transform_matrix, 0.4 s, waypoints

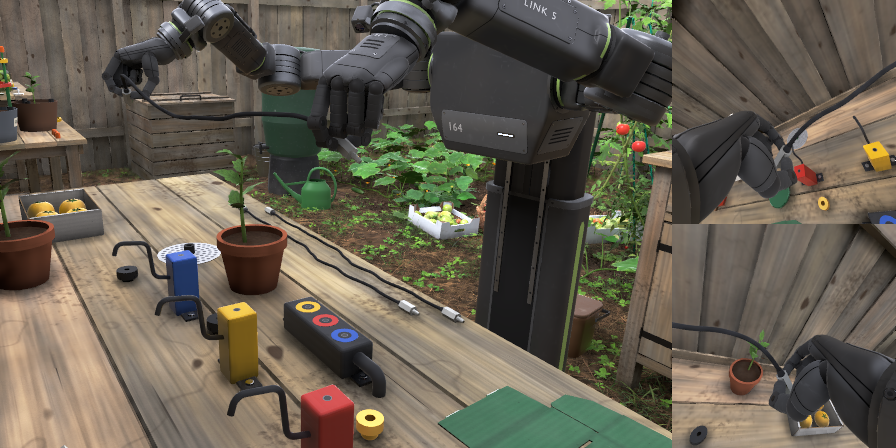R 698 -301 280, 37 14 -92, 79 -57 23, 2, tips 16 28 91, 15 49 91, 5 38 52, -8 36 47, -18 35 43. L 714 252 281, 12 -5 -99, -98 -17 -11, 2, tips 14 -28 90, 16 -49 91, 5 -37 52, -9 -36 47, -18 -35 43. Base. Camera 1083 667 391, -63 -71 -31, -75 66 2
right matrix: 0.487 0.791 0.371 0.698 0.812 -0.566 0.141 -0.301 0.322 0.233 -0.918 0.280; gripper: 0.002; thumb: 0.016 0.028 0.091; index: 0.015 0.049 0.091; middle: 0.005 0.038 0.052; ring: -0.008 0.036 0.047; little: -0.018 0.035 0.043
left matrix: 0.167 -0.979 0.117 0.714 -0.983 -0.174 -0.054 0.252 0.073 -0.106 -0.992 0.281; gripper: 0.002; thumb: 0.014 -0.028 0.090; index: 0.016 -0.049 0.091; middle: 0.005 -0.037 0.052; ring: -0.009 -0.036 0.047; little: -0.018 -0.035 0.043
base: 0.000 0.000 0.000

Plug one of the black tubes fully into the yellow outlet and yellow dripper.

right matrix: 0.486 0.791 0.372 0.662 0.792 -0.579 0.193 -0.260 0.368 0.201 -0.908 0.296; gripper: 0.000; thumb: 0.017 0.038 0.086; index: 0.017 0.040 0.087; middle: 0.005 0.037 0.053; little: -0.018 0.034 0.043
left matrix: 0.236 -0.962 0.134 0.730 -0.958 -0.254 -0.136 0.239 0.165 -0.097 -0.982 0.255; gripper: 0.000; thumb: 0.015 -0.038 0.087; index: 0.016 -0.041 0.087; middle: 0.005 -0.037 0.053
